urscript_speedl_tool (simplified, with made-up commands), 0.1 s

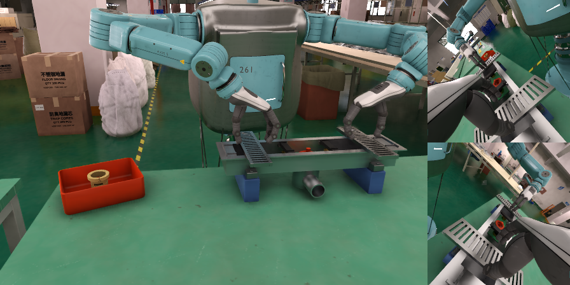R 98 294 786, 3 100 0, 99 -3 10, 59, tips 15 10 124, 21 83 126, 4 84 125. L 389 295 820, -2 100 0, 99 2 11, 59, tips 15 -10 124, 21 -84 125, 4 -84 125. Base. Camera 438, 0 36 93, 100 1 0

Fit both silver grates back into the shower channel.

right: speedl(in_tool([0.000, 0.000, 0.000, 0.00, 0.00, 0.00]), a=5)
right: rq_move(98)
right: set_thumb([0.000, 0.000, 0.000])
right: set_index([0.000, 0.000, 0.000])
right: set_middle([0.000, 0.000, 0.000])
left: speedl(in_tool([0.000, 0.006, -0.003, 0.00, 0.00, 0.00]), a=5)
left: rq_move(98)
left: set_thumb([0.000, 0.000, 0.000])
left: set_index([0.000, 0.000, 0.000])
left: set_middle([0.000, 0.000, 0.000])
set_base([0.000, 0.000, 0.00])
